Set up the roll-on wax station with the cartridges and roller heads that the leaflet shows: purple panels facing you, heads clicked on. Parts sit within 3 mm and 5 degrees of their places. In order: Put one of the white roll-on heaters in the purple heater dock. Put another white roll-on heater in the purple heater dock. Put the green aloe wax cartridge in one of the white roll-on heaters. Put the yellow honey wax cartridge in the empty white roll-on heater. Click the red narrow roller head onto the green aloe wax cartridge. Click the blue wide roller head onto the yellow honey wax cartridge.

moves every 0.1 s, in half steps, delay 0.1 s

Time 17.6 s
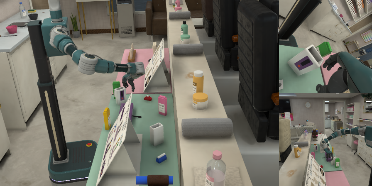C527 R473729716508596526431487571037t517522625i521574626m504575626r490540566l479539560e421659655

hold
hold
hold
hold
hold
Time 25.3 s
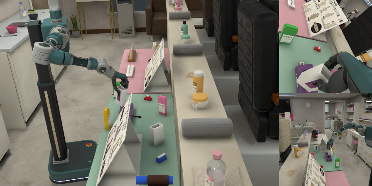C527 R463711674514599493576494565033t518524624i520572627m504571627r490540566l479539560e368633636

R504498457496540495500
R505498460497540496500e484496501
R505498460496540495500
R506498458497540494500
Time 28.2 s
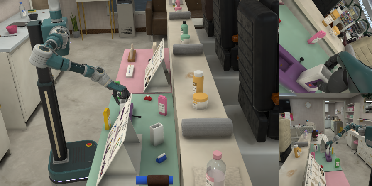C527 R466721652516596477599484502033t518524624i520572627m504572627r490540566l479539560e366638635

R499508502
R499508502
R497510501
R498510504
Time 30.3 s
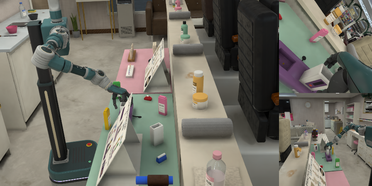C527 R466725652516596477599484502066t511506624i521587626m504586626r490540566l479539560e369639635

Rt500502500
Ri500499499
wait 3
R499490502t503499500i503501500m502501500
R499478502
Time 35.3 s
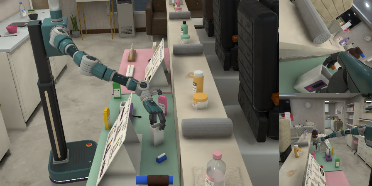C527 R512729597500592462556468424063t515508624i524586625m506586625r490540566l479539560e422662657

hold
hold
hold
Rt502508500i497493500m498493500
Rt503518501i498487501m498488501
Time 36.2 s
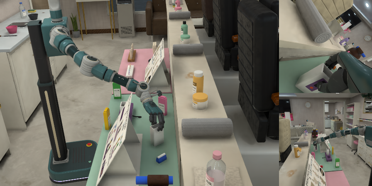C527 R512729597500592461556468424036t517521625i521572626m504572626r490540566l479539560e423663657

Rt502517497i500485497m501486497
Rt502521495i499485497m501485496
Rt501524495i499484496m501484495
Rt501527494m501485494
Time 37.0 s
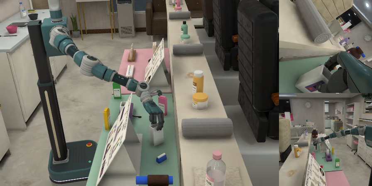C527 R512729597500592462556469424034t517519626i520567626m503567625r490540566l479539560e423663657

R495478504
R494452503500496500500
R492426507500492500500e474460468
R491402509502486501500e466450462
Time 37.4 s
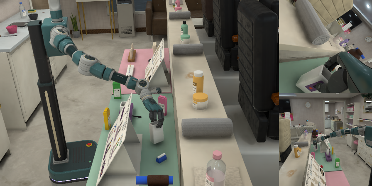C527 R512724597500592462558469425033t518518626i520567625m503566625r490540566l479539560e420660655

R491390513504482502500
R491386513504480502500
R488390519504478502500
R481406533504478502500
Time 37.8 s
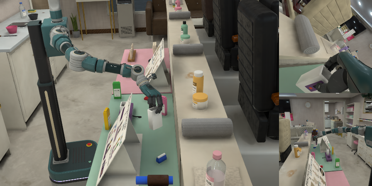C527 R511702599504593464567471432033t518518626i520567625m503566625r490540566l479539560e411650647

R471426551504478502500
R460456572504478502500
R452478588502478501500
R445494597502478501500
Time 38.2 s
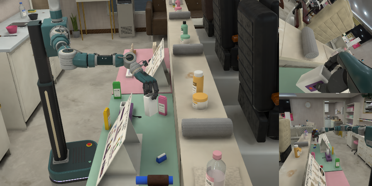C527 R504689613509594466579472445033t518518626i520567625m503566625r490540566l479539560e396644639

R442498603503478504500
R443498605503478504500
R443500605504478502500
R444500604502478501500
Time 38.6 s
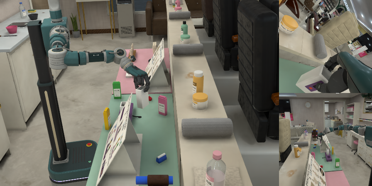C527 R494689631512594468586474456033t518518626i520567625m503566625r490540566l479539560e387642637

R444500604502478501500
R443500605502478501500
R443500605502478501500
R443500605502478501500e479500498
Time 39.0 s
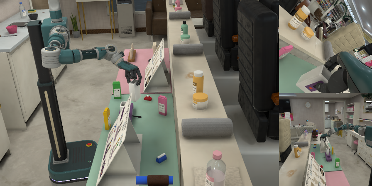C527 R482689654518594471592474471033t518518626i520567625m503566625r490540566l479539560e378639636

R445504602501478503500e484504496
R449516593499478502500
R457532579500478500500
R464562560500478500500
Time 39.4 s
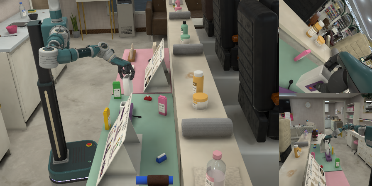C527 R473691671521594473595474484033t518518626i520567625m503566625r490540566l479539560e376640635

R474578541500480500500
R483588527500482500500
R489586517500484500500
R493570510500490500500
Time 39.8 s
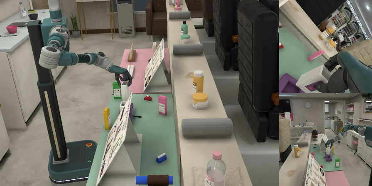C527 R469707679525594476597474497033t518518626i520567625m503566625r490540566l479539560e377640636

R495550506500494500500
R498530504
R496516503
R496506503
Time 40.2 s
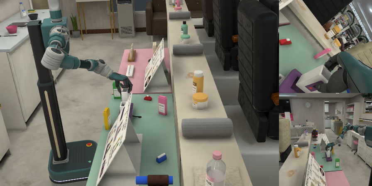C527 R469717680525594477597474501033t518518626i520567625m503566625r490540566l479539560e381642636

R497500501
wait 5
R499498502
hold
R499498502
hold
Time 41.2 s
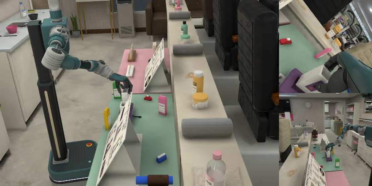C527 R469718680525594477597474501033t518518626i520567625m503566625r490540566l479539560e381642636

hold
R497500501501498503500
R496502503505494507500
R498506504504492509500
R498508504
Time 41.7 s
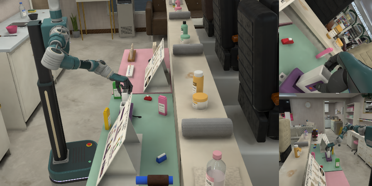C527 R469718680523595480597477503033t518518626i520567625m503566625r490540566l479539560e381642636

R498508504
R496508503
R497510501
R497510501
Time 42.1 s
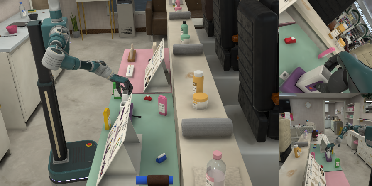C527 R469721680522596480598479504033t518518626i520567625m503566625r490540566l479539560e381642636

R497510501
R496510503
R499510502
R499508502
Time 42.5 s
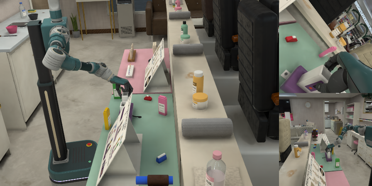C527 R469723680522596480598479504033t518518626i520567625m503566625r490540566l479539560e383643636

R499508502
R497508501
R497508501
hold
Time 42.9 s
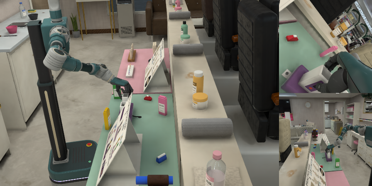C527 R469725680522596480598479504033t518518626i520567625m503566625r490540566l479539560e383643636

hold
hold
Rt494485499i500513500m500512500
Rt493477498i499514501m500511500
R499498502t493474497i498515501m501511499
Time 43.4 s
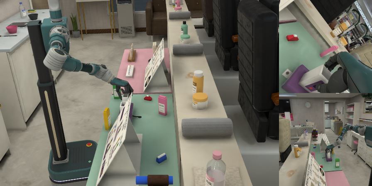C527 R469725680522596480598479504052t514508625i520576626m503574625r490540566l479539560e384643636

Rt497489498i500514499m500513500
Rt499505499i501507499
Rt500511501i502502500m500506501
Rt501510501i501498500
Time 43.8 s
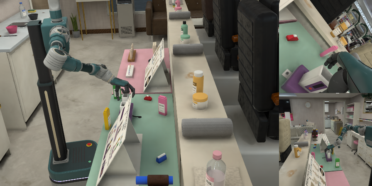C527 R469725680522596480598479504070t511502624i520587625m503586625r490540566l479539560e384643636

hold
Rm500499500
Rt500502500
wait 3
R496490503t503503500i503497500m503497500
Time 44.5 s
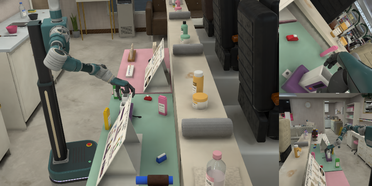C527 R469725680522596480598479504062t512508625i521585625m504586625r490540566l479539560e384643636

R496480503t504509500i503495500m502495500r500500499l500500499
R497462501t503500500i502499500m502499500r499500500l499500500
R499446502500496500500t501506500i500496500m500496500
R498434504502490501500t500498500i500501500m501500500
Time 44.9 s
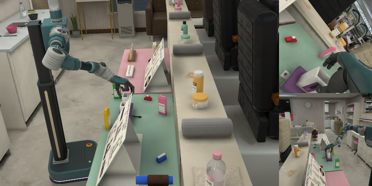C527 R469720680522596480598479504055t515513625i524582625m506582625r490540566l479539559e382642636

R497430505501484503500l501500500
R495434509500476504500m500502500r501500500l501500500e454486497
R494438511500468504500
R493450519502462505500
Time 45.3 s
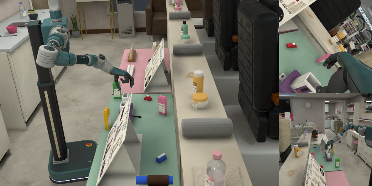C527 R468706681522596484596482520056t515512625i524582625m506582625r490540566l479539560e372638635

R489460526500460504500
R484474539500460504500
R480484546501460503500
R479494554501460503500
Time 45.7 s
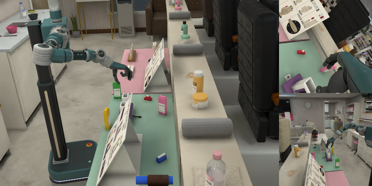C527 R466700687522597489589484543056t515512625i524582625m506583625r490540566l479539560e369636635

R478498556501460503500
R476500560501460503500
R477500558499460502500
R477500558500460500500
